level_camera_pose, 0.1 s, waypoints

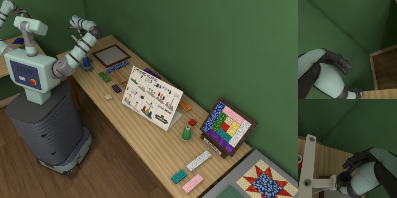R -543 1026 1703, 2 100 0, 4 0 100, 29, tips 14 25 103, 20 67 105, 5 67 105. L -1050 983 1871, -1 100 -1, -36 -2 -93, 40, tips 13 -13 105, 20 -65 105, 6 -66 105. Base. Camera 1287, 0 72 69, 100 -1 0
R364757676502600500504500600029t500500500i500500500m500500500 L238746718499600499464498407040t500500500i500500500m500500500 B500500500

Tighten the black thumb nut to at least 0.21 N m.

R366756676500600500504500600014t498506499 L238746718498600499464498407042
